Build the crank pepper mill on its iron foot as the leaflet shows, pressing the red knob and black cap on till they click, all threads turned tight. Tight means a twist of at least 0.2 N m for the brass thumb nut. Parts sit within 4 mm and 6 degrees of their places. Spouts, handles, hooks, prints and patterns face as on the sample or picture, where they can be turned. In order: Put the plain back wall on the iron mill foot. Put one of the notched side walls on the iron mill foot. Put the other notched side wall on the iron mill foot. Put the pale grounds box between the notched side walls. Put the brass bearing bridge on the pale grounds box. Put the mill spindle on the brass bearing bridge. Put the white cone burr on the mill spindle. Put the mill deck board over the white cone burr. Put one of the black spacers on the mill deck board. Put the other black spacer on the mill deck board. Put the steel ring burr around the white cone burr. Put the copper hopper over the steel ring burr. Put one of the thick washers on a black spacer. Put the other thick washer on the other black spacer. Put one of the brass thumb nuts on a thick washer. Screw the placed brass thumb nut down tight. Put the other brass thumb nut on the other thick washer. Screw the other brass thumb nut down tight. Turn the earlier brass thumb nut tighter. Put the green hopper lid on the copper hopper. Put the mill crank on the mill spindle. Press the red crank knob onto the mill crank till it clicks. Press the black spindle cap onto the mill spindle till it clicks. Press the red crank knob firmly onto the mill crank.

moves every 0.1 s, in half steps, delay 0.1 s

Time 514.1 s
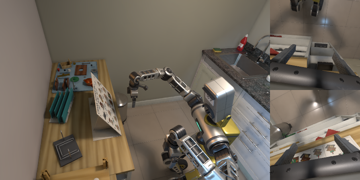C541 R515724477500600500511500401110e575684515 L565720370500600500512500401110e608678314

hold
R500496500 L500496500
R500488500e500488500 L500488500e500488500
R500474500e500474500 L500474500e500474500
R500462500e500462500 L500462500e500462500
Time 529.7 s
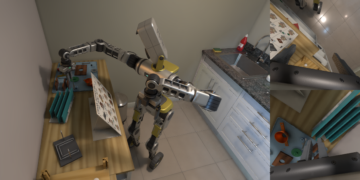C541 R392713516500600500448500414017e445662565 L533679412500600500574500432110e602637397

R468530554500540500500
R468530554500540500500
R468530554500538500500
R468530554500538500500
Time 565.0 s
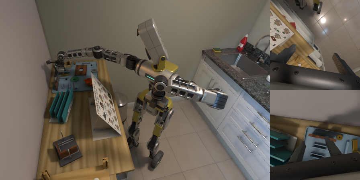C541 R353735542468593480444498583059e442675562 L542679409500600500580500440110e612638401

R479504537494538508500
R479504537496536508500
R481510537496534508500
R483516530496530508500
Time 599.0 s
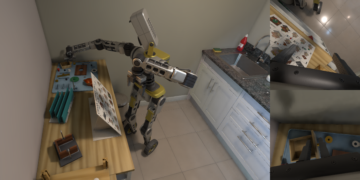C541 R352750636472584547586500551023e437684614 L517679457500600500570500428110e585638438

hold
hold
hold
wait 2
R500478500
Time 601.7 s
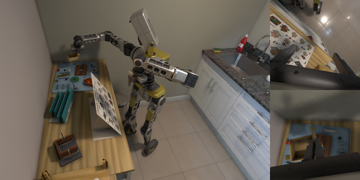C541 R379716622472584547586500552005e453674637 L518679456500600500571500429110e587638439

B500500511
B500500513
B500500514
B500500515
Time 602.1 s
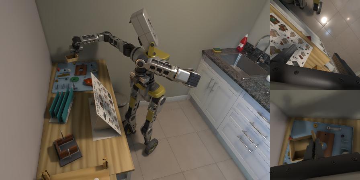C541 R376716616470584546584500555005e451674634 L521679455500600500573500432110e591638440

B500500516
B500500517
B500500517
B500500517
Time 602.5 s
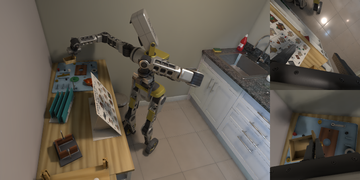C541 R374716607468584544581500558005e447674629 L526679454500600500576500435110e596638442

B500500518
B500500518
B500500518
B500500518
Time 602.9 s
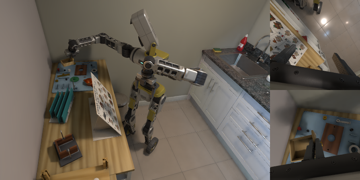C541 R371716598466584542578500563005e443674623 L531679453500600500580500440110e602638445

B500500517
B500500516
B500500516
B500500515
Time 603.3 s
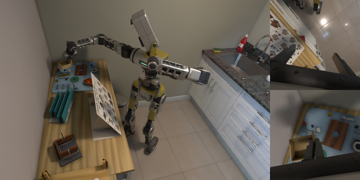C541 R369716589464584541575500567005e439674617 L536679452500600500583500444110e607638447

B500500514
B500500513
B500500512
B500500510
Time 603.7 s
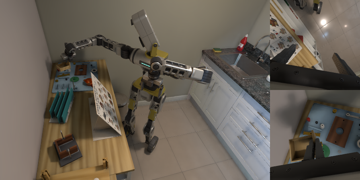C541 R367716581462584539572500570005e437674613 L541679451500600500585500447110e612638450

B500500509
B500500507
B500500505
B500500504
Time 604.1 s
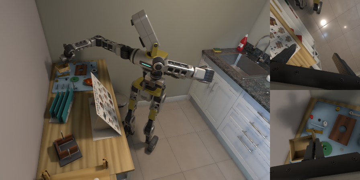C541 R367716576461584538570500572005e435674609 L543679451500600500586500450110e614638451

hold
B500500503
B500500508
B500500519
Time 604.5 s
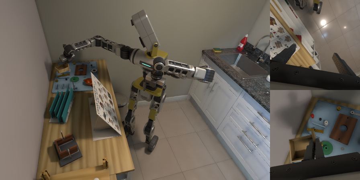C541 R366716574461584538569500572005e434674608 L544679451500600500587500450110e615638452

R500500496 B500500531
L502500498 B500500542
B500500552
L502500500 B500500561
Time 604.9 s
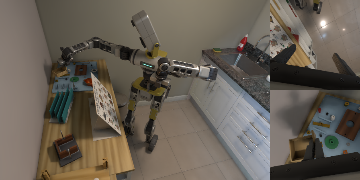C541 R365716558458584534563500578005e430674598 L553679451500600500591500458110e623638458

R500500498 B500500568
L502500501 B500500573
R501498498 B500500577
B500500580
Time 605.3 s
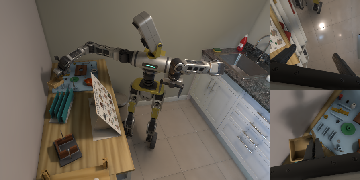C541 R367716521452584525546500589005e423674573 L573679453500600500597500476110e641638474

B500500580
B500500579
R500500500 B500500575
B500500571
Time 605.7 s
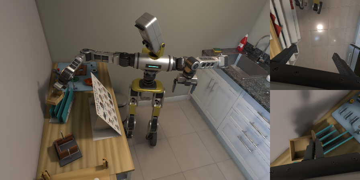C541 R380716479447584514524500597005e422674542 L595679460500600500600500500110e656638497

B500500564
B500500557
R499500501 B500500547
B500500537
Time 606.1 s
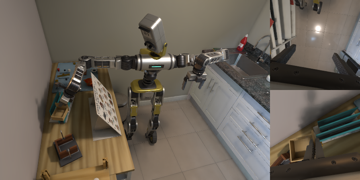C541 R397716447446584503505500600005e426674517 L612679471500600500598500519110e665638518

R500500503 L499500498 B500500526
R500500503 B500500515
R497500503 L497500500 B502500505
R497500502 B510500500
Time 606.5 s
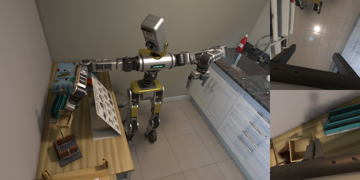C541 R407716434446584498497500600005e429674507 L619679476500600500596500527110e667638528

L499500498 B522500499
B535500500
B546500500
B555500500
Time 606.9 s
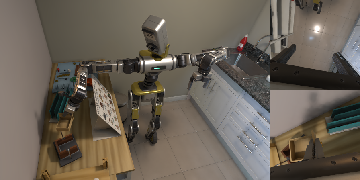C541 R408715427446584498497500600005e431674500 L620679468500600499596500527110e669638520

B561500500
B564500500
B566500500
B565500500
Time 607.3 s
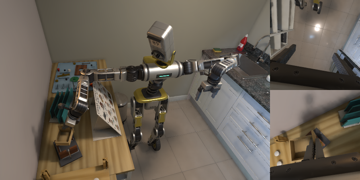C541 R415716403446584498497500600005e438674475 L627679444500600500596500527110e676638495

B561500500
B555500500
B547500500
B537500500
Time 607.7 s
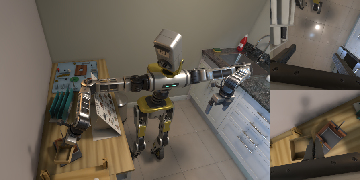C541 R423716377446584498497500600005e445674450 L635679418500600500596500527110e684638470

B525500500
B513500500
B503500496
B499500483
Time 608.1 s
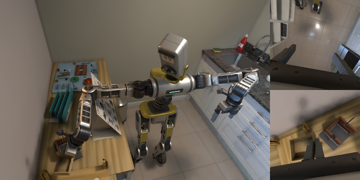C541 R426716365446584498497500600005e449674438 L638679406500600500596500527110e687638458

B499500466
R497500503 L499500498 B500500450
L497500497 B500500439
R497500503 B501500433
